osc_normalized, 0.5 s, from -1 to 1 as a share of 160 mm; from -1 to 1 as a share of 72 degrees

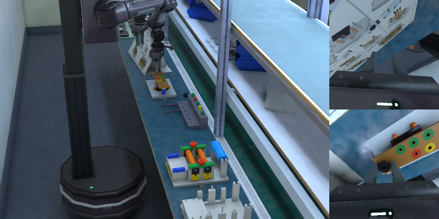R 361 78 93, 0 0 -100, -42 -91 0, 31. L 300 345 158, 0 0 -100, -64 -76 0, 37. Base. Camera -104 -2467 1238, 17 86 -48, 98 -19 0

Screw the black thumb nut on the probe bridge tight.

[-0.001, 0.003, 0.002, -0.001, 0.000, -0.281, 0.55, 0.000, 0.000, 0.000, 0.000, 0.000, 0.000, 0.32, 0.000, 0.000, 0.000]
